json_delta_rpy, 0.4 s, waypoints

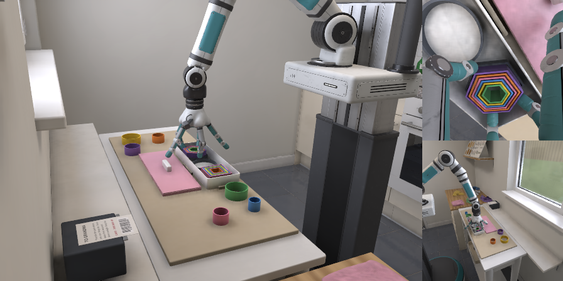R 490 -131 46, -1 0 -100, -2 -100 0, 75, tips 0 -46 147, 105 -34 136, 27 37 146, -27 36 147, -104 -34 136. Base. Camera 931 947 496, -40 -85 -34, -91 41 2

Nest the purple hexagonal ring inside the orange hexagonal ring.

{"arm": {"position": {"x": 0.1, "y": -0.1, "z": 0.1}, "grip": 0.49, "thumb": {"thumb_x": 0.0, "thumb_y": -1.1, "thumb_z": 0.0}, "index": {"index_x": 1.0, "index_y": 0.0, "index_z": 0.0}, "middle": {"middle_x": 0.8, "middle_y": 0.7, "middle_z": 0.1}, "ring": {"ring_x": 0.0, "ring_y": 0.5, "ring_z": 0.5}, "little": {"little_x": -1.0, "little_y": 0.0, "little_z": 0.0}}, "base": {"forward": -0.2, "left": 0.0, "turn_left": 0.0}}
